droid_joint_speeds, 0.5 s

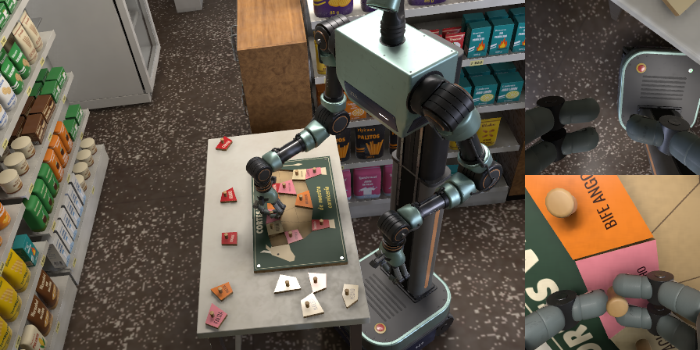R joints -1 0 86 3 -87 -127, 394 -223 842, -5 5 -100, -60 80 7, 3, tips 0 -11 129, 12 9 131, -12 9 130. L joints -31 6 120 5 -89 93, 249 258 899, 0 0 -100, 0 -100 0, 18, tips 0 18 129, 12 -17 131, -12 -17 131. Torso joints 908. Base. Camera 965 987 2375, -30 -65 -70, -84 52 -12

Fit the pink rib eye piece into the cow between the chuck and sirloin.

[0.00, 0.00, 0.00, 0.00, 0.00, 0.00, 0.90, 0.000, -0.010, 0.001, 0.000, 0.010, 0.002, 0.000, 0.012, 0.002, 0.00, 0.00, 0.00, 0.00, 0.00, 0.00, 0.86, 0.000, 0.000, 0.000, 0.000, 0.000, 0.000, 0.000, 0.000, 0.000, 0.000, 0.000, 0.000, 0.000]
